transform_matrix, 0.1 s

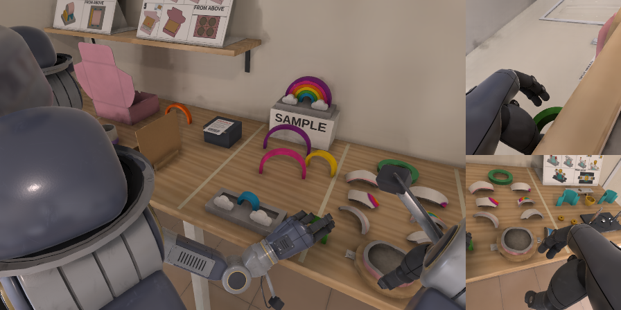R 442 -340 211, 7 37 -93, 98 -18 0, 58, tips 15 10 124, 24 84 126, 6 83 125, -10 40 66, -21 39 60. L 542 -123 53, 98 16 -14, -21 53 -83, 48, tips 16 -16 124, 24 -79 126, 7 -78 125, -10 -40 66, -21 -39 59. Base. Camera 101 -403 576, 46 70 -55, 83 -56 -1
right matrix: 0.163 0.984 0.069 0.442 0.913 -0.176 0.367 -0.340 0.374 0.003 -0.927 0.211; gripper: 0.058; thumb: 0.015 0.010 0.124; index: 0.024 0.084 0.126; middle: 0.006 0.083 0.125; ring: -0.010 0.040 0.066; little: -0.021 0.039 0.060
left matrix: 0.058 -0.208 0.976 0.542 -0.835 0.525 0.161 -0.123 -0.547 -0.825 -0.143 0.053; gripper: 0.048; thumb: 0.016 -0.016 0.124; index: 0.024 -0.079 0.126; middle: 0.007 -0.078 0.125; ring: -0.010 -0.040 0.066; little: -0.021 -0.039 0.059
base: 0.000 0.000 0.000

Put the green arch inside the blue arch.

right matrix: 0.163 0.984 0.069 0.443 0.913 -0.176 0.368 -0.339 0.374 0.003 -0.927 0.211; little: -0.021 0.039 0.059
left matrix: 0.058 -0.208 0.976 0.529 -0.835 0.525 0.162 -0.125 -0.547 -0.825 -0.143 0.055; index: 0.023 -0.079 0.126; little: -0.021 -0.039 0.060
